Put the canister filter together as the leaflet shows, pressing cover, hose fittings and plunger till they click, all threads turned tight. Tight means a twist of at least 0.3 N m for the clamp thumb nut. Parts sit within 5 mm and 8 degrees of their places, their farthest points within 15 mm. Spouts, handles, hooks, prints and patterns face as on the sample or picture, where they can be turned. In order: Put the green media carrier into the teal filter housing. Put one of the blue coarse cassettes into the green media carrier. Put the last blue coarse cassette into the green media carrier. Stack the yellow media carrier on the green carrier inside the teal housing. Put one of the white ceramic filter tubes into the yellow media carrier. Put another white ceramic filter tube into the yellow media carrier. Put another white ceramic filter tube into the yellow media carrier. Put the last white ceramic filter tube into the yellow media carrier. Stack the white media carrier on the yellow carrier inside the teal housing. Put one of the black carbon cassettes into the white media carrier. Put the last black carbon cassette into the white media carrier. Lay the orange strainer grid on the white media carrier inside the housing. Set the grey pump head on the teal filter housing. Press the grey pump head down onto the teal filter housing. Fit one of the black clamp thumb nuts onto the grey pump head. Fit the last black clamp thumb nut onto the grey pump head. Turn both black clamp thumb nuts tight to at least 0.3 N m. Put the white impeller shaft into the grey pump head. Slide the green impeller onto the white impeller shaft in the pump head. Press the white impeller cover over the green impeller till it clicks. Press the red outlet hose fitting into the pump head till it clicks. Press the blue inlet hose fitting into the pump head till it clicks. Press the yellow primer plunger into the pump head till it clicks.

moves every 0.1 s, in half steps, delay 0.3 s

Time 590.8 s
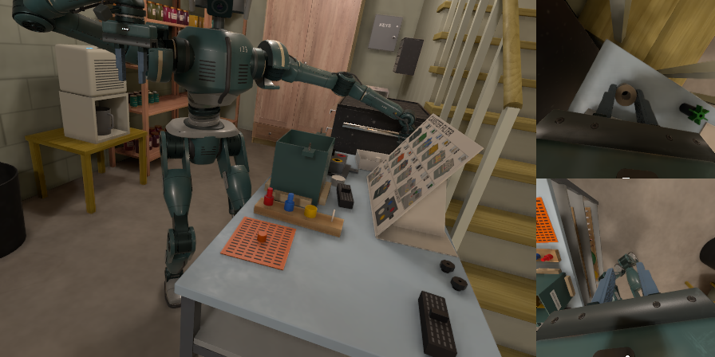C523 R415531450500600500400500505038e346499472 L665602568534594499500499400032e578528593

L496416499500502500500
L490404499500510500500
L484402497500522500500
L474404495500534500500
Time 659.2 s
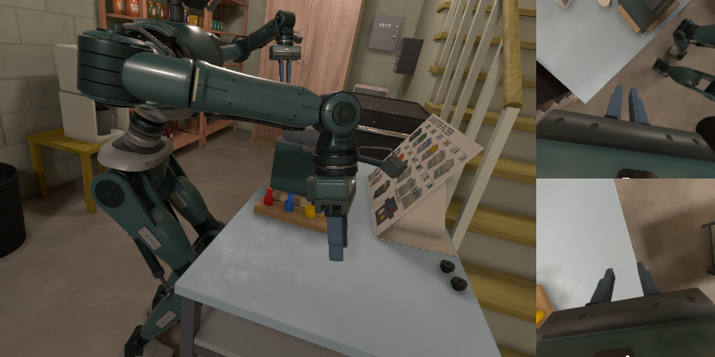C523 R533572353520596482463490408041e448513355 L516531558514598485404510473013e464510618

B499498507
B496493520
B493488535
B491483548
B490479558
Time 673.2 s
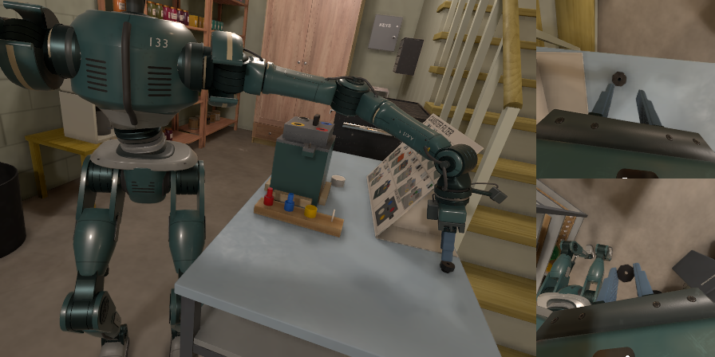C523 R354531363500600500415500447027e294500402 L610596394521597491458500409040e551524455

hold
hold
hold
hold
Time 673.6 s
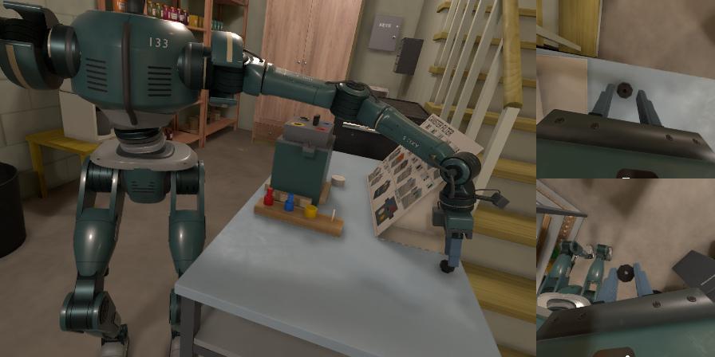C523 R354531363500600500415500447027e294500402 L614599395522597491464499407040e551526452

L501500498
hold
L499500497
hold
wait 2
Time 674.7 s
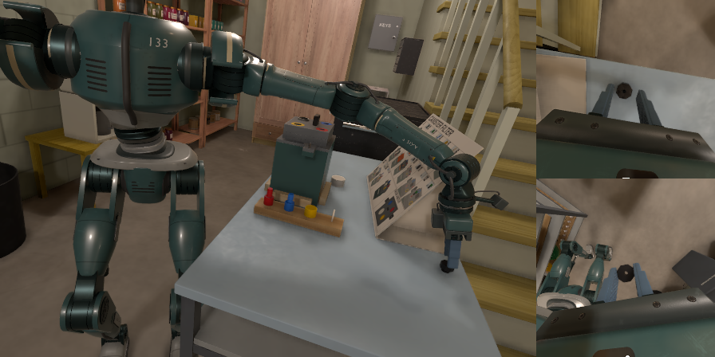C523 R354531363500600500415500447027e294500402 L614601395522597490464499407040e551526451

L500504500
hold
L500500500501500498478
hold
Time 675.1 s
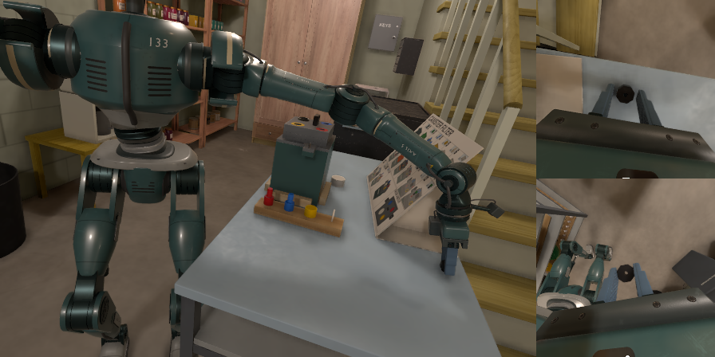C523 R354531363500600500415500447027e294500402 L614605395522597491464499407040e550528450

hold
hold
hold
hold
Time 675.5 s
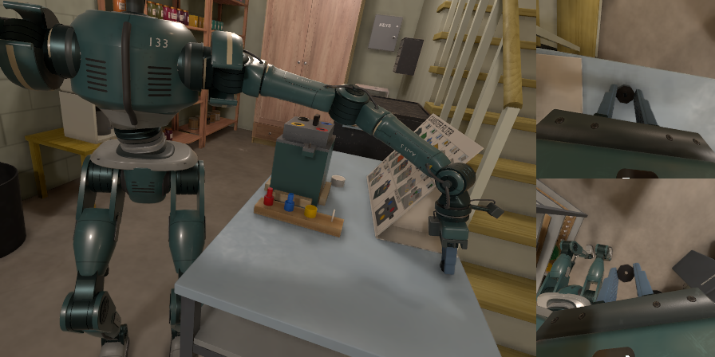C523 R354531363500600500415500447027e294500402 L614605395523597491464500407028e550528450

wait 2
L500482500
L496464501
L479456499
L460458494
L435456492500502500500
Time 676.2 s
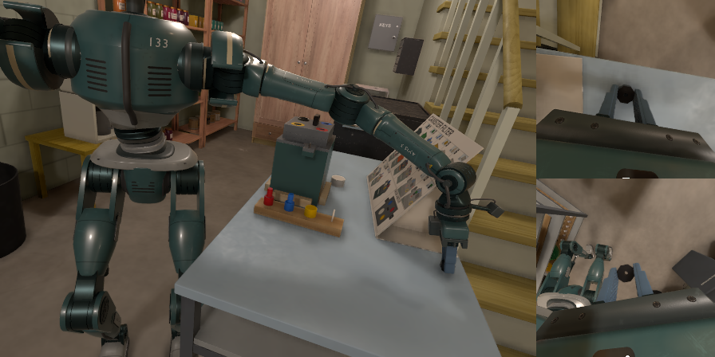C523 R354531363500600500415500447027e294500402 L614603395523597491464500407027e550527450

L415452489499504502500
L406450491501504503500
L402452489501504503500
L403452487500506500500
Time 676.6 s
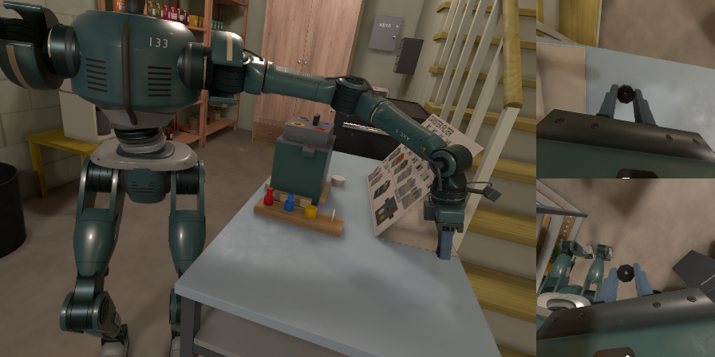C523 R354531363500600500415500447027e294500402 L605594394523597491463500407027e551522460

L404452490500506500500
L404452490501506503500
L403452487501508503500
L403454487502508501500
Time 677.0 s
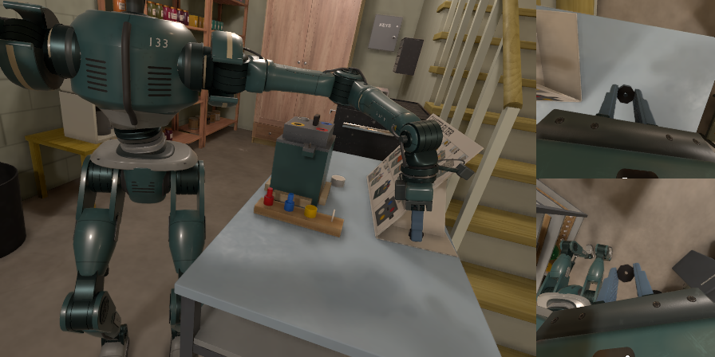C523 R354531363500600500415500447027e294500402 L587584392523597490461500408027e551519469

L403454487500508500500
L405456488499508502500
L413462489501506503500
L433474492501506503500
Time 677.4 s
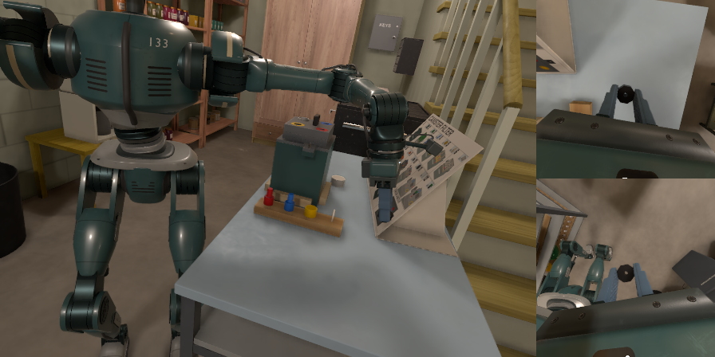C523 R354531363500600500415500447027e294500402 L564572390523597489455500411027e550518471

L455484495
L477492498
hold
hold
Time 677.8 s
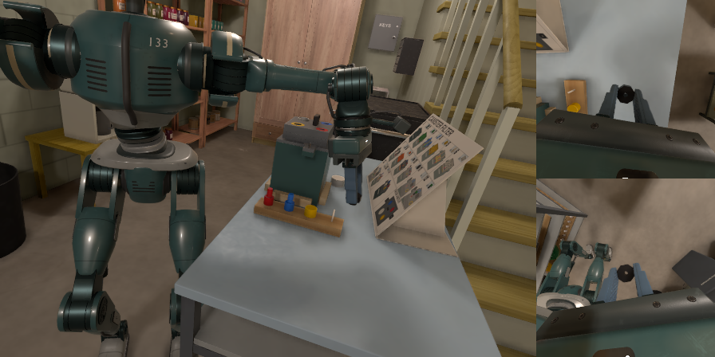C523 R354531363500600500415500447027e294500402 L545564388522597488451500413027e551518468

hold
B498501499
B490505499
B480511500
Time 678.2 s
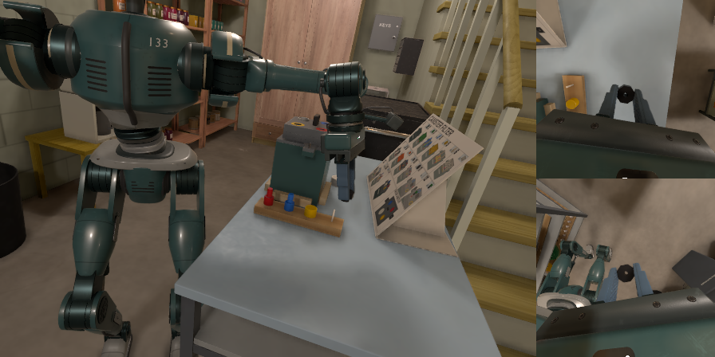C523 R354531363500600500415500447027e294500402 L543563387521597488450500413027e551518467

B470517500
B461521500
B453525500
B448528500
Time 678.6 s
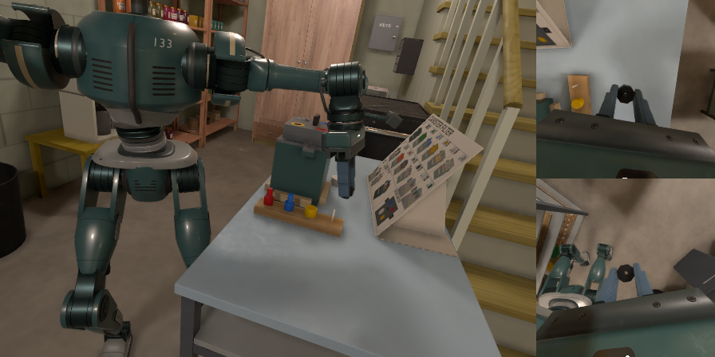C523 R355532368500600501415500447027e296500407 L544563391521597488450500413027e552518471

B445530500
B444531500
B444531499
B446529499
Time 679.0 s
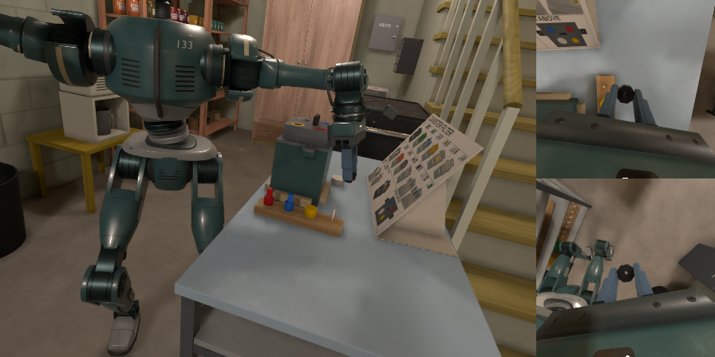C523 R363531393500600500415500447027e302500428 L552563416521597488450500413027e559518492

B451526500
B458523500
B465519500
B474514500
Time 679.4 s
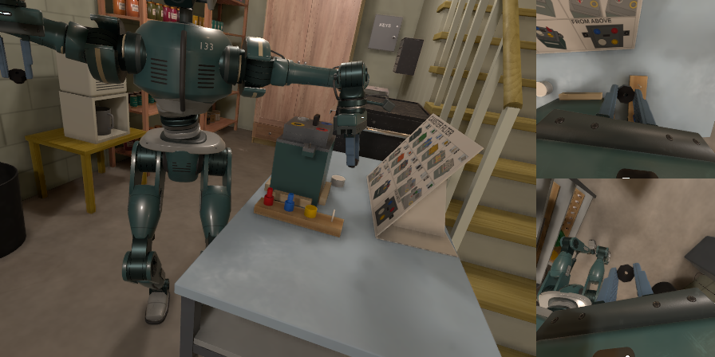C523 R371531419499600500415500447027e311500455 L560563443521597487450499413027e567518519

B485509500
B495503501
B500500508
B501499522
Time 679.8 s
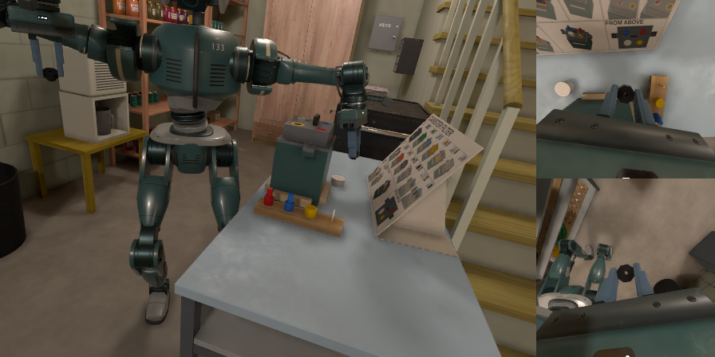C523 R376531435499600500415500447027e316500472 L565563458521597487450499413027e573518536

B500500536
B499500549
B499501559
B500500567
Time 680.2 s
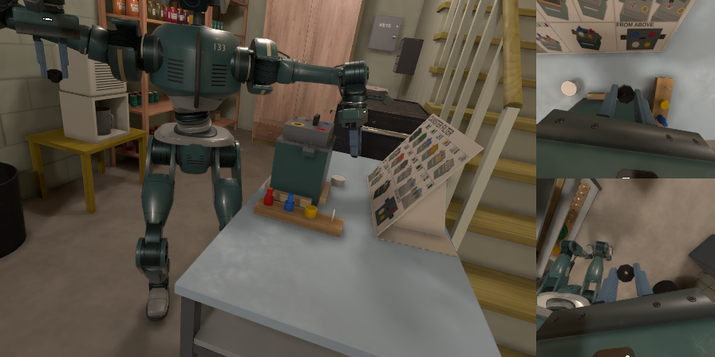C523 R379532433500600500416500445027e318500470 L567563462521597488453500412027e573518541

B500500571
B500500572
B500500571
B500500566
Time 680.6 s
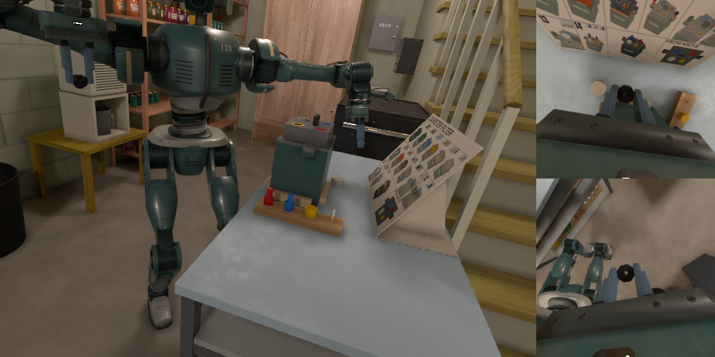C523 R400531423499600500429500429027e331500450 L578563489523597493471500404027e569518565

B500500558
B500500548
B500500536
B500500522
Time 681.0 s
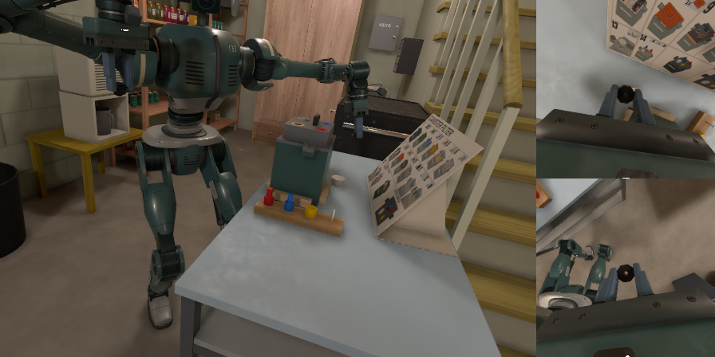C523 R423531418499600500445500416027e351500429 L584563520524597497492499400027e559518592

B500500509
hold
hold
hold
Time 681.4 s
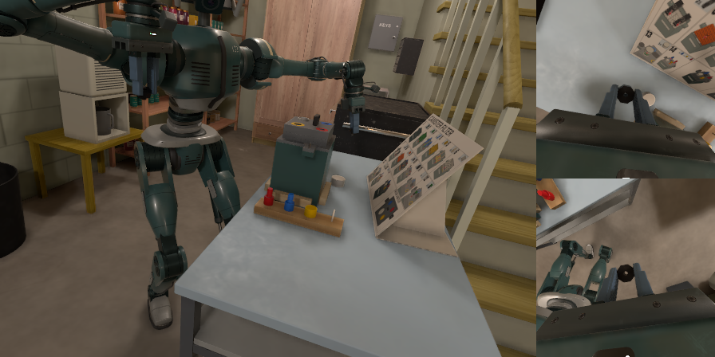C523 R434531417499600500454500411027e363500420 L584563534524597500501499400027e551518606

hold
R519502507499492497500 L484490490
R540504512499484497500 L465478477
R565510520499474496500 L444470461500502500500
R584514527498464493500 L429466450500504500500
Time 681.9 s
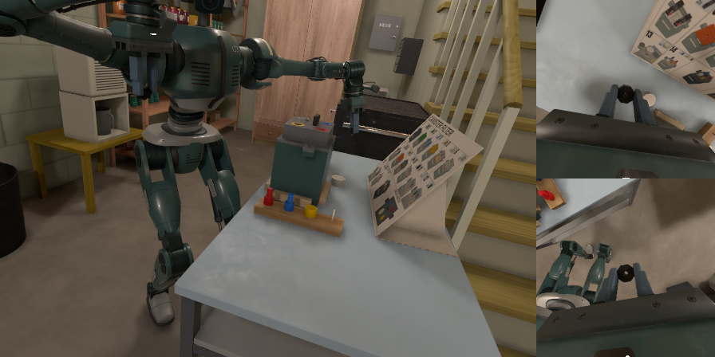C523 R434531417500600500454500411027e363500420 L584563534524597500501500400027e551518606

R589516529497456490500 L418468444502504501500
R588518526498452489500e565476484 L415476441500506500500
R586518526500450489500 L416484443500506500500
R582516526500446489500 L423488448
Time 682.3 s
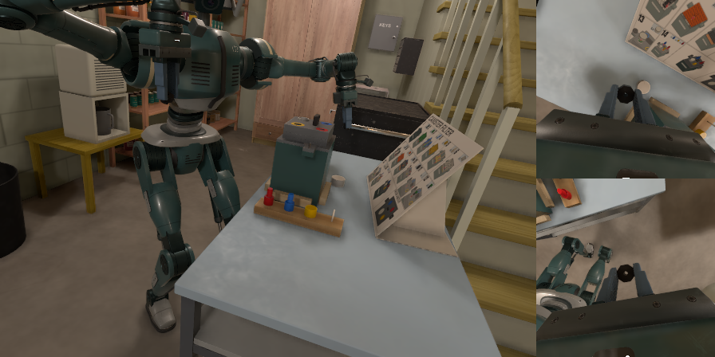C523 R447533421503600499472500404027e373495416 L573557526525597500500500400027e555518600

R577514527502444488500 L442494461499502502500
R574514526503444486500 L462498474
R571512527505442487500 L481498489e507494481
R567512526504442489500 Le502492494
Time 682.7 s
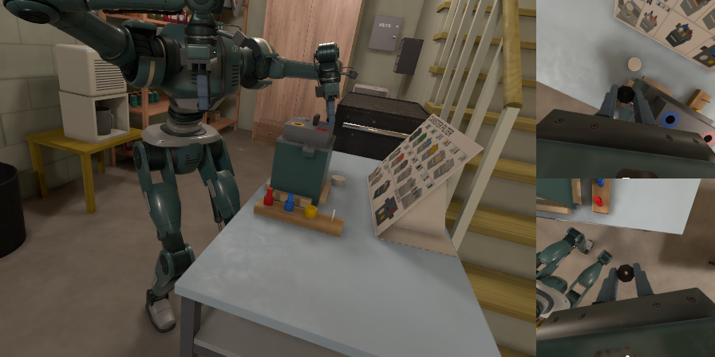C523 R466537427510599501510500400027e387492413 L555552514526597499497500400027e562519584

R565514525506442489500 L500500500
R565514527508442490500
R565514527509442493500
R564514529509442493500e571516503
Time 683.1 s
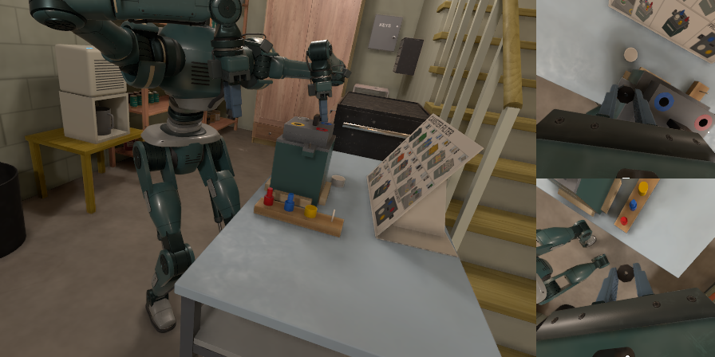C523 R482540433517598510551500414027e400494410 L549552510525597499496500400027e564518578

R565514533509444493500
R567514534509444493500
R568516536510444495500
R569518539510446497500
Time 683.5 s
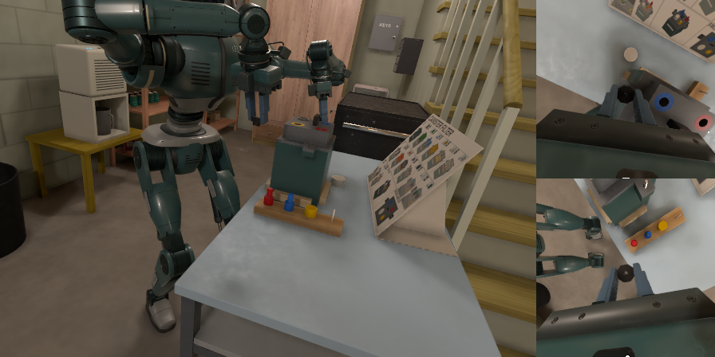C523 R496543439515596524583501444027e415498410 L549552510525597499496500400027e564518579

R572518542510450497500
R574520543510454497500
R574520543509458499500
R569518539506464500500
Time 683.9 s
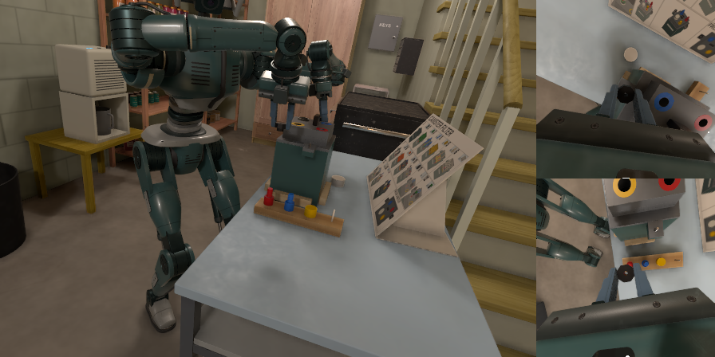C523 R511546447505593536599501483027e434503414 L550552510525597499496500400027e564518579

R553514529504474499500
R534510518503484499500
R516504508
hold
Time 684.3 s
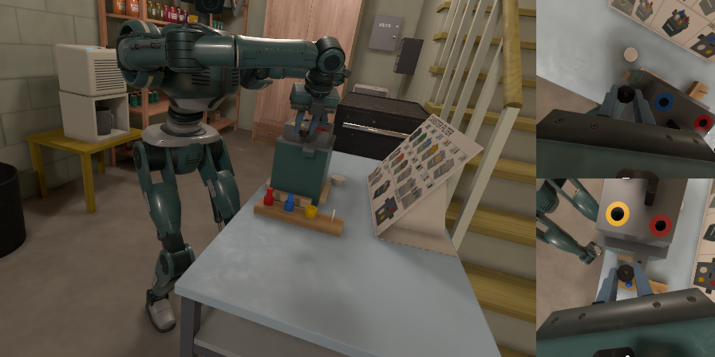C523 R527550456493590542599501516027e456508428 L550552510525597499496500400027e564518578

hold
hold
hold
L500508500
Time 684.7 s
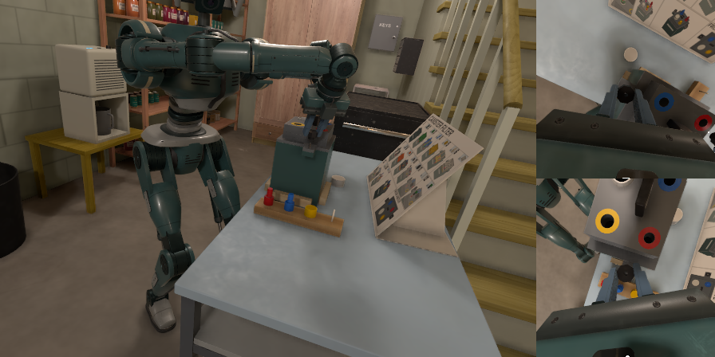C523 R532552459490590543597500523027e462510434 L550552510525597499496500400027e564518579

L502514501502500501500
L502516501
L500516500
L500516500
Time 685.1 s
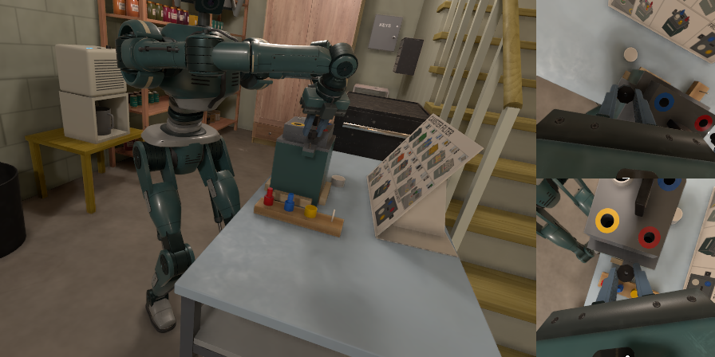C523 R531552459490590543597500523027e462509434 L550553510525597499496500400027e564518579

L500514500
L500510500
hold
hold
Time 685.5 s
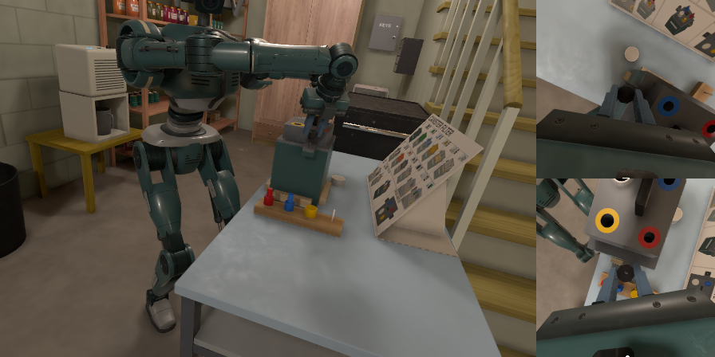C523 R531552459490590543597500522027e462509434 L550556510525597499496500400027e564520579

hold
hold
R500508500
R500516500499500502500
R500520500
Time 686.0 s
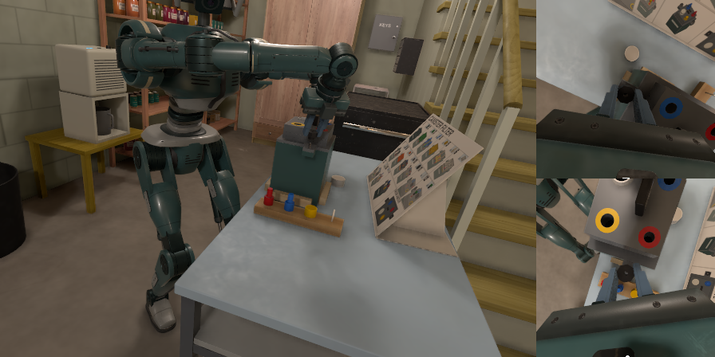C523 R531552459490590543597500522027e462509434 L550558510524597499496500400027e564520579

R500518500
R500518500
R500516500
hold
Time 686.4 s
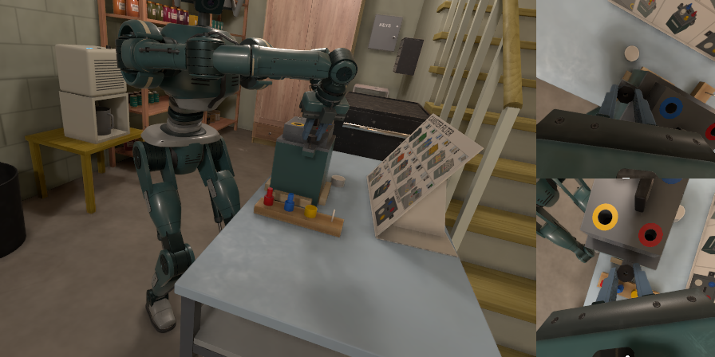C523 R531554459490590543597501522027e462511434 L550558510524597499496500400027e564520579

R500502500
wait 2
R500502500500500500510 L502498501500500500510
R500502500500500500508 L502498501500500500508
hold
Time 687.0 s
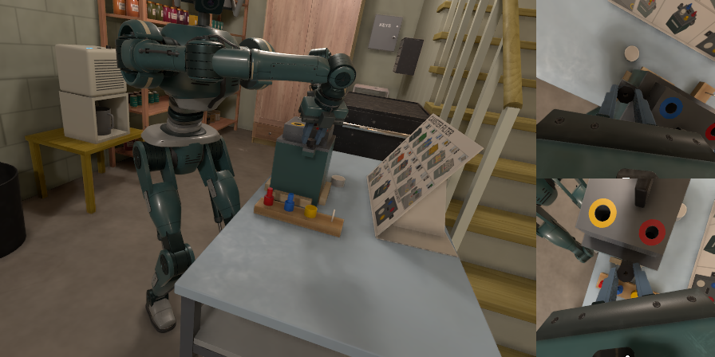C523 R531557459490590543597500522027e462512434 L550558510524597499496500400027e564520579

hold
R500500500
hold
hold
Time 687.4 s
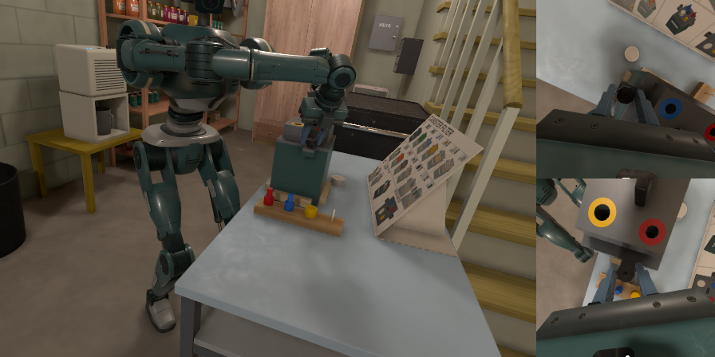C523 R531558459490590543597500522035e462512434 L550557510524597499496500400035e564520579

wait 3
L497502501
hold
L500500500
hold
R500500500497494497500 L500500500499496502500
R501502498486470485500 L500500500493470508500
R501502498474444472500 L499502502488440517500
